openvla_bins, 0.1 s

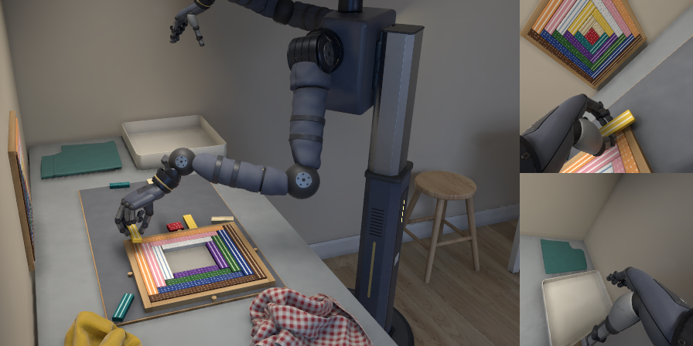R -248 -449 1936, -1 92 40, -88 -20 43, 96, tips 15 -12 123, 21 106 124, 4 106 125, -13 107 122, -28 104 102. L -329 148 1487, -15 95 26, 93 4 38, 21, tips 15 -29 124, 24 -65 126, 6 -65 125, -10 -40 63, -21 -39 57. Base. Camera 804, 1 -91 -40

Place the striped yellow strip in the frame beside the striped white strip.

128 128 128 128 128 128 255 128 128 128 128 128 128 128 128 128 128 128 128 128 128 128 144 133 118 123 128 132 47 128 128 128 128 128 128 128 128 128 128 128 128 128 128 128 128 128 128
